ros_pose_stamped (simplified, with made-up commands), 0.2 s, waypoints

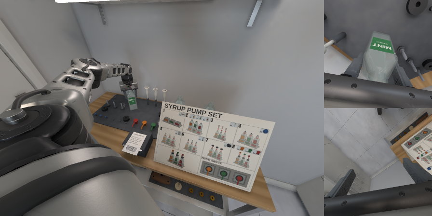R 371 -283 432, 0 0 -100, 0 100 0, 110. L 416 682 115, 7 14 -99, -89 45 0, 59. Base. Head 44 40. Camera 101 60 548, 55 54 -64, 70 -71 0
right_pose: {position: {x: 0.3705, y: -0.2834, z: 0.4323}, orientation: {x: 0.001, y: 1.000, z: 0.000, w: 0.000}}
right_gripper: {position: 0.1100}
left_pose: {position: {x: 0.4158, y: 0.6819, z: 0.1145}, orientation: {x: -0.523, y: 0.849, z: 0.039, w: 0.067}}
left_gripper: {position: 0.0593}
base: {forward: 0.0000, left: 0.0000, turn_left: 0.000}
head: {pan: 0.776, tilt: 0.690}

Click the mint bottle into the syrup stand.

left_pose: {position: {x: 0.4159, y: 0.6806, z: 0.1235}, orientation: {x: -0.523, y: 0.849, z: 0.038, w: 0.063}}
left_gripper: {position: 0.0493}
base: {forward: 0.0001, left: 0.0000, turn_left: 0.000}
head: {pan: 0.773, tilt: 0.690}
